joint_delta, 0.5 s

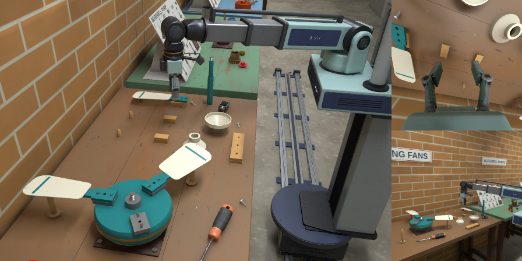R joints -26 96 109 130 0 -96 8, 673 307 1020, -1 1 -100, -32 95 1, 62. Torso joints 683. Base. Camera 437 1435 1601, 11 -83 -54, -99 -15 2

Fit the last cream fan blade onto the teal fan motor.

R613478480479495522521500
